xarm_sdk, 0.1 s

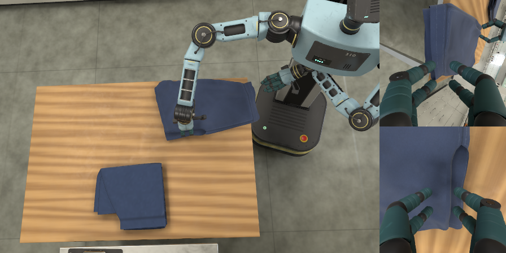R 432 -505 848, -5 -2 -100, 91 40 -6, 34, tips 18 -25 131, 19 25 131, -19 25 131, -19 -25 131. L 153 -204 870, 41 -70 -59, 37 -46 81, 21, tips 19 18 131, 19 -19 131, -19 -18 131, -19 19 131. Base. Camera 875 -275 2420, -27 -13 -95, -29 95 -5
right.set_servo_cartesian([431.7, -505.3, 847.8, -176.6, 0.0, 113.8])
right.set_gripper_position(256)
right.move_thumb(18.3, -24.5, 131.3)
right.move_index(18.6, 25.3, 131.3)
right.move_middle(-18.6, 25.2, 131.4)
right.move_ring(-18.6, -25.3, 131.5)
left.set_servo_cartesian([152.9, -203.9, 870.1, 126.2, 4.2, 33.4])
left.set_gripper_position(158)
left.move_thumb(18.8, 18.4, 130.8)
left.move_index(18.6, -18.6, 131.0)
left.move_middle(-18.6, -18.3, 131.1)
left.move_ring(-18.6, 18.6, 130.8)
base.move(0.0, 0.0, 0.0)

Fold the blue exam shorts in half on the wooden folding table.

right.set_servo_cartesian([431.4, -505.6, 843.0, -176.6, 0.0, 113.8])
right.move_thumb(18.2, -24.6, 131.3)
right.move_index(18.6, 24.8, 131.0)
right.move_middle(-18.6, 24.6, 131.0)
right.move_ring(-18.6, -24.8, 131.2)
left.set_gripper_position(156)
left.move_thumb(18.5, 18.9, 130.9)
left.move_index(18.6, -18.4, 131.0)
left.move_middle(-18.6, -18.9, 130.7)
left.move_ring(-18.6, 18.5, 130.9)
base.move(0.1, 0.1, 0.0)
